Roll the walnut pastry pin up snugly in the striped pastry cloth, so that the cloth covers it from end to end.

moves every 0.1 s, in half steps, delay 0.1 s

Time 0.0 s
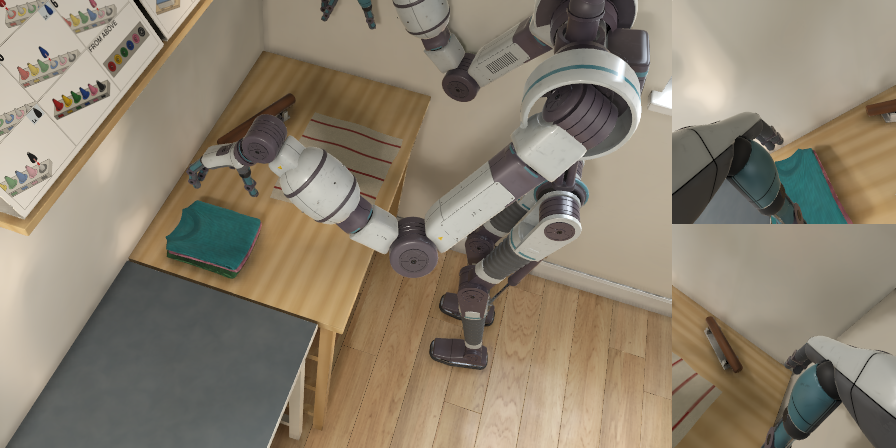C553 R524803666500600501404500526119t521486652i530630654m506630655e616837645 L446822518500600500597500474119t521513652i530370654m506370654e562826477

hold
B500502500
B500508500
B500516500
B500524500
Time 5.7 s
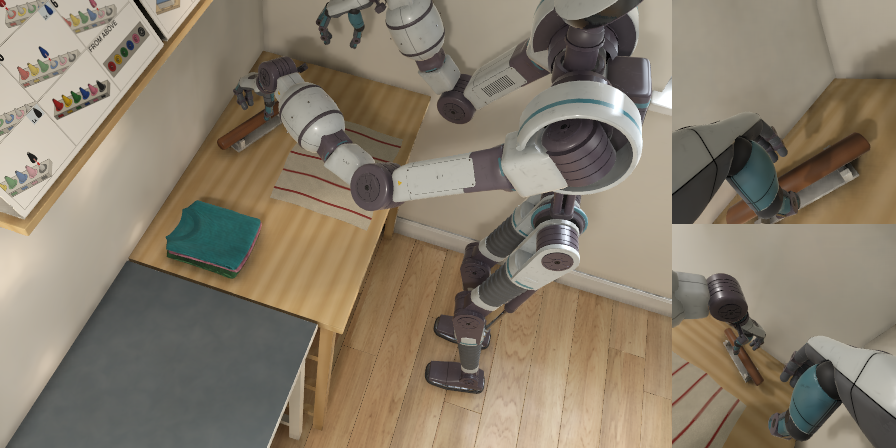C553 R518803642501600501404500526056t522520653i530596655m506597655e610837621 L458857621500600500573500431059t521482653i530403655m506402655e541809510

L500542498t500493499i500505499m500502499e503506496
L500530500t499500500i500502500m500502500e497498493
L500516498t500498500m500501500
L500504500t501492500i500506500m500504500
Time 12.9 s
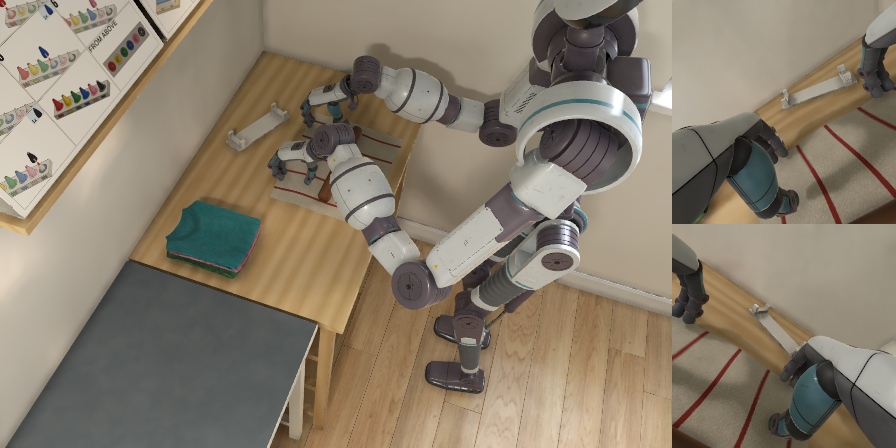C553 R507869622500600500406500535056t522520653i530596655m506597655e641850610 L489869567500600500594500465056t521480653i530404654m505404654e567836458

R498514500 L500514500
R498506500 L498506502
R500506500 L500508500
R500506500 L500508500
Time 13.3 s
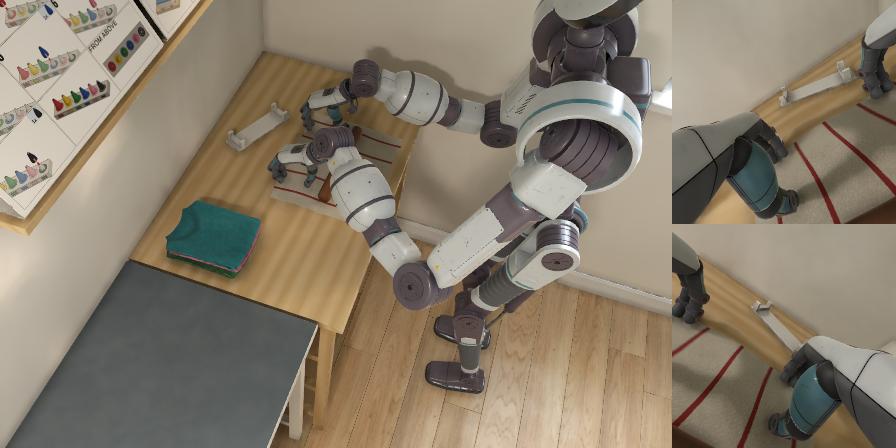C553 R507872622500600500406500535056t522520653i530596655m506597654e642850609 L488872567500600500594500465056t521480653i530404654m505404654e568836458

hold
R500506500 Lt501500501
Ri500501500m500499500
Rt500499500
R500506500498498498500t500501500i500499500 L500506498500500498500t501498500i500503500m500502500
R502506500t500506499i500496499m500498499 L502506498498500498500t501495500
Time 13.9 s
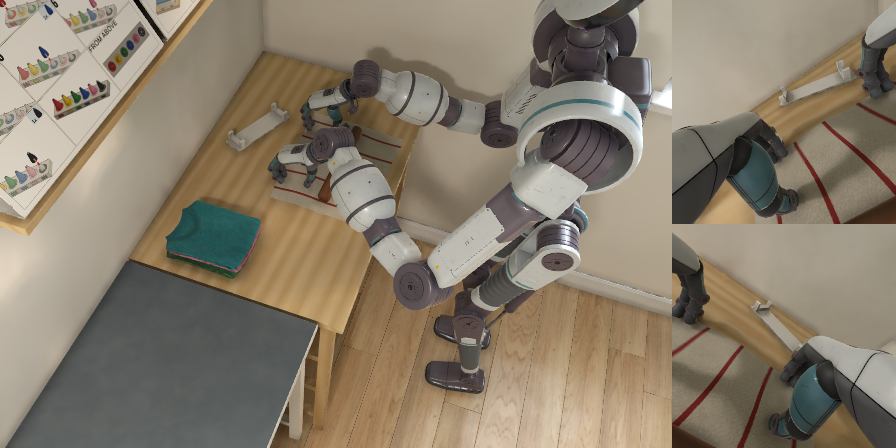C553 R507872622500600500406500535056t522520653i530596655m506596654e641850609 L489872567500600500594500465055t521479653i530404654m505404654e568836458

R502506498t500511498i500492499m500497499 L502506498498500498500t501490499i500507500m500503500
R504506499t501515498i500489499m500496499 L504506499t501486498i500510499m500505499
R504506499i500491499m500496500 L505508497t501488498i500511499m500505499
R504506499t501509499i500492499m500495500 L505506497t500491498i500510498m500506499
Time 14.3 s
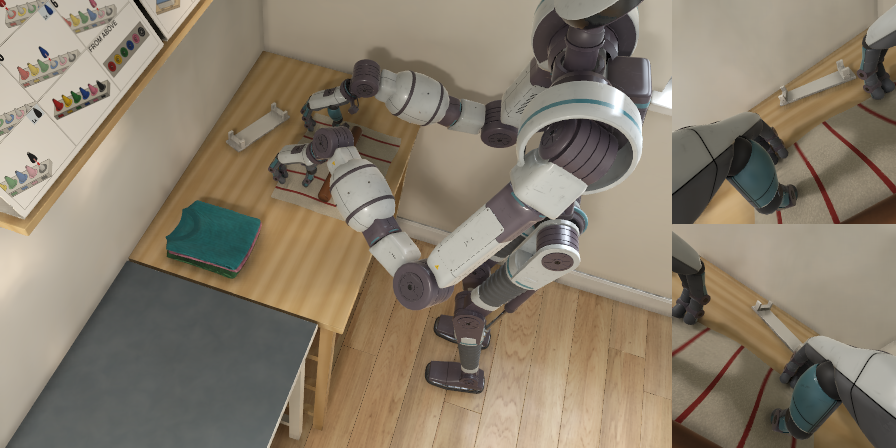C553 R508872621500600500406500535039t522532652i529589654m506593653e642850609 L489872567501600500594499465039t522468652i530409654m506408654e568836458

R504506499t500506499i500494499m500495500 L505506497t500496499i500506499m500504500
R504506499t500505499i500494500m500495500 L504506499t500495499i500506499m500504500
R506506499t500505499i500495500m500495500 L504504499t500496500i500505500m500503500
R506506499i500496500m500496500 L507506497t500496500i500505500m500503500
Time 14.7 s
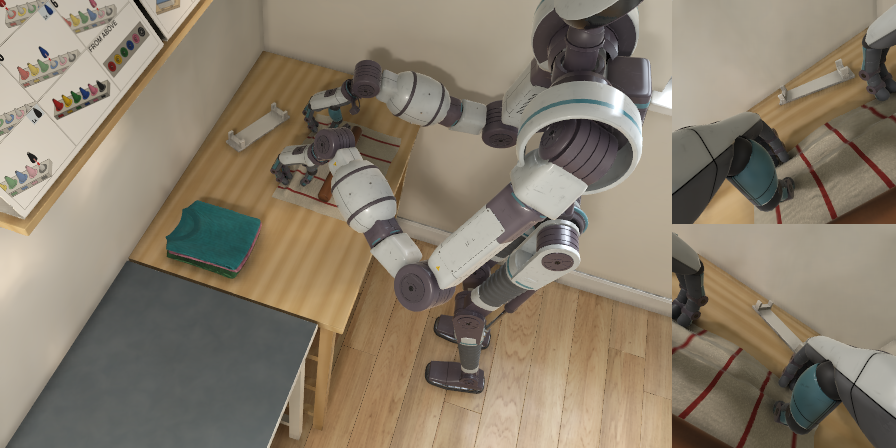C553 R509872621500600500406500534024t523540651i529582653m506587653e643850609 L490872567501600500594499465026t522461651i530416653m506414653e569837457

R506506499t500504500i500496500m500496500 Lt500496500i500505500m500503500
R505506497t500504500i500496500m500497500 L505506497t500496499i500505499m500504500
R505508497i500496500m500497500 L507508497t500496499i500505499m500504500
R504508499t500504499i500496499m500497500 Lt500496499i500505499m500504500
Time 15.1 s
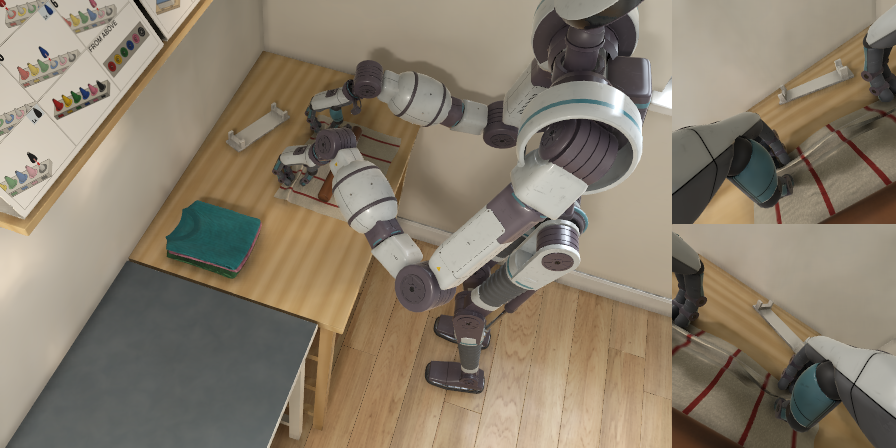C553 R509872621500600500406500535015t523544650i529577653m506582653e644850609 L491872566501600500594499465017t523456650i530421653m506418653e570837457

R506508499i500496499m500496500 L506506499
R500500500500500500500t500503499 L500500500500500500500t500498500i500503500
Lt500498500i500502500m500501500
R496500501t500502500i500498500m500499500 Lt500498500i500502500m500502500
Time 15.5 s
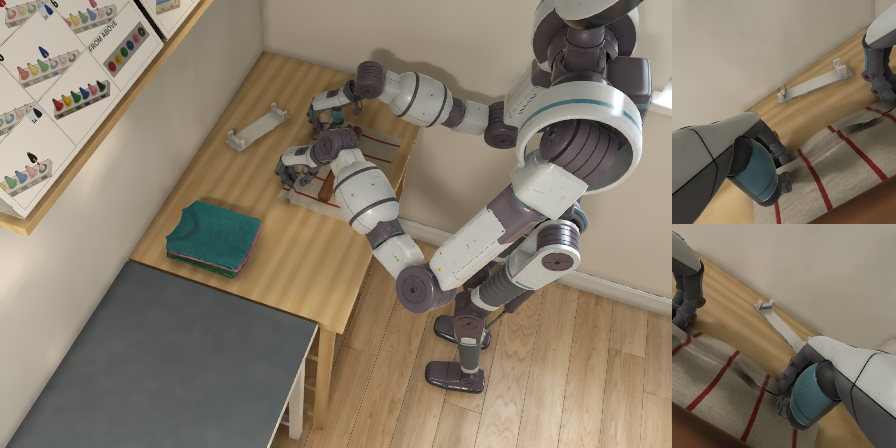C553 R510872621500600500406500534008t523547650i529573652m506578653e644850609 L491872566501600500594499465010t523453650i530425652m506421653e570837457

Rt499502500m500499500 Lt500498500i500502500
Rt499503500m500498500 L500502500t500498500i500502500m500502500
Ri500498500m500498500 Lt500498500i500502500m500502500
Rt500503500m500498500 Lt500498500i500502500
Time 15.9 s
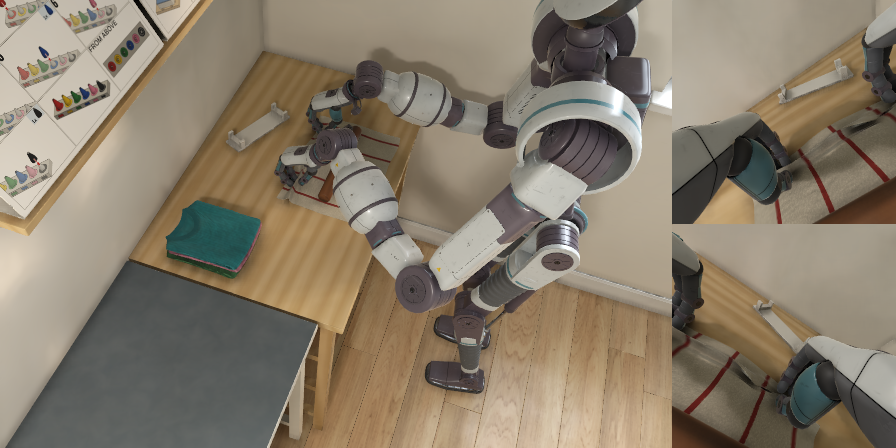C553 R509872621500600500406500534005t522549650i529571652m506577653e644850609 L491872566501600500594499465005t523451650i530427652m506423652e570837457

R506504499i500498500m500498500 L504504499t500498500i500502500m500502500
R515508497500500498500t500503500i500498500m500498500 L511506498t500498500i500502500m500502500
R515510495i500498500m500498500 L515510497498500498500t500498500i500502500
R511510496t500502499i500497499m500498500 Lt500498500i500502500m500502501
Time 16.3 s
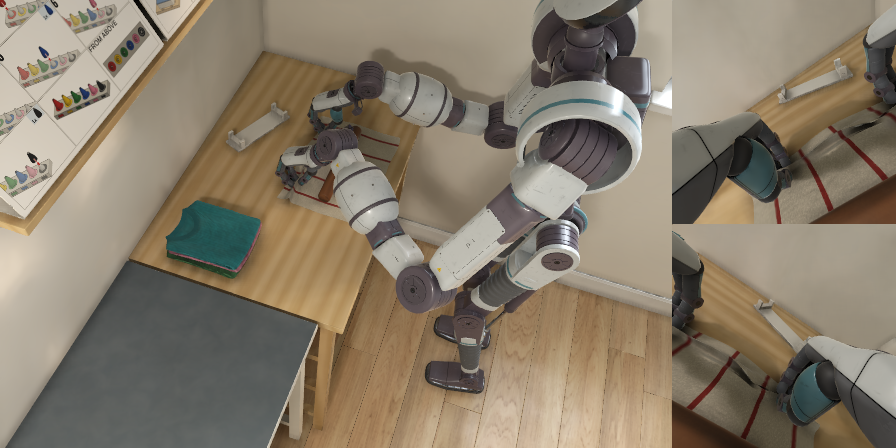C553 R511873620500600500406500534000t523552650i529569652m506574652e646850609 L492873566501600500594499465001t523449650i530429652m506426652e571837456

Rt500503499m500498500 L506510499i500503500
R502510500498502498500 Lt500497499m500502500
L500512500t500496499i500504499m500502500
R496508501i500498500 L496510501
